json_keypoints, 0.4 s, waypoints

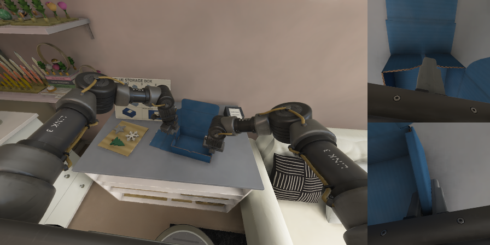R 587 -115 22, 39 -9 -92, -20 -98 2, 10. L 621 136 101, 19 -2 -98, 92 -36 18, 0. Base. Head 6 45. Camera 124 9 696, 70 8 -71, 11 -99 0
{"right": {"points": [540.5, -103.3, 132.5, 589.9, -99.9, 22.2, 583.9, -129.2, 22.6]}, "left": {"points": [598.2, 138.5, 219.3, 629.7, 132.6, 103.3, 611.4, 139.7, 99.6]}, "base": [0.0, 0.0, 0.000], "head": [0.110, 0.794]}

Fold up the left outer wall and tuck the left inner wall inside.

{"right": {"points": [540.1, -102.1, 113.6, 594.5, -101.4, 5.7, 588.9, -129.1, 6.4]}, "left": {"points": [596.7, 201.2, 201.0, 642.6, 188.4, 90.4, 631.6, 205.1, 85.8]}, "base": [0.1, 0.0, 0.000]}
